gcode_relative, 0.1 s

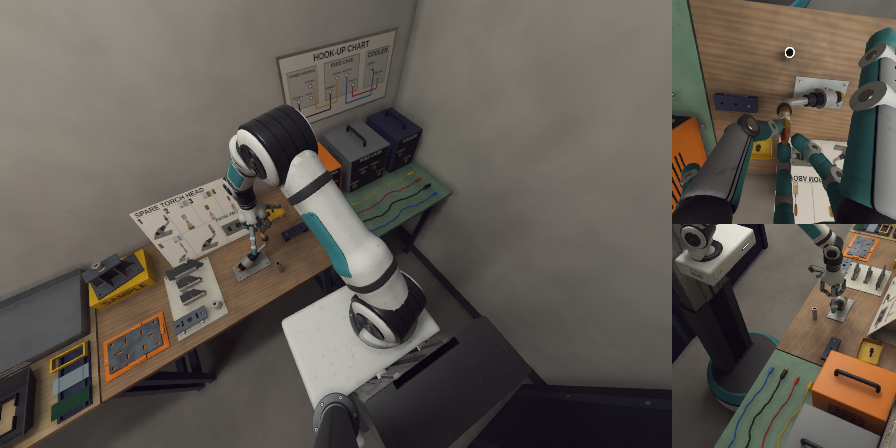R 588 179 240, 0 0 -100, 70 71 0, 17, tips 0 -17 147, 113 -37 129, 10 13 146, -9 13 147, -112 -36 130. Base. Camera 5 154 1006, 49 -27 -83, -48 -88 0

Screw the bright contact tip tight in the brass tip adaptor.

G91 G1 X0.0 Y0.0 Z0.0 A0.0 B0.0 C0.0 S7.7
M100 (thumb) 0.0 1.2 0.0
M100 (middle) -1.0 0.0 0.0
M100 (ring) 1.0 -1.1 0.0
